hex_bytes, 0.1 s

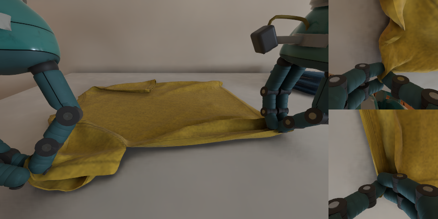R 187 118 175, 0 100 4, 1 -4 100, 0, tips 0 -5 144, 12 1 144, -12 7 147. L -128 106 88, 16 93 -34, 90 0 43, 0, tips 0 6 143, 12 -6 146, -12 -7 145. Base. Head 0 29. Camera 946, 0 48 88, 100 0 0

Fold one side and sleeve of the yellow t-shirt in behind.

8077E77FF82F7FF7FDFF98008008008008008008008008007EA80A8157E87E47F5FEC800800800800800800800800800800800800800800
